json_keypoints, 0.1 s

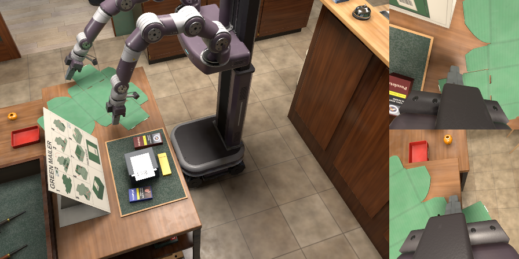R 718 -136 49, 57 4 -82, 9 -100 1, 0. L 553 230 45, 25 2 -97, 8 -100 0, 0. Base. Camera 559 1323 1270, -21 -59 -78, -94 33 0
{"right": {"points": [650.0, -141.1, 147.6, 717.1, -125.9, 48.8, 718.9, -145.8, 49.0]}, "left": {"points": [522.5, 227.7, 160.9, 553.7, 220.1, 44.9, 552.1, 240.0, 44.8]}, "base": [0.0, 0.0, 0.000]}

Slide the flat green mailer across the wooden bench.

{"right": {"points": [647.4, -143.8, 140.3, 714.5, -128.6, 41.5, 716.3, -148.6, 41.7]}, "left": {"points": [522.9, 225.1, 153.8, 554.1, 217.5, 37.7, 552.5, 237.4, 37.7]}, "base": [0.1, -0.1, 0.000]}
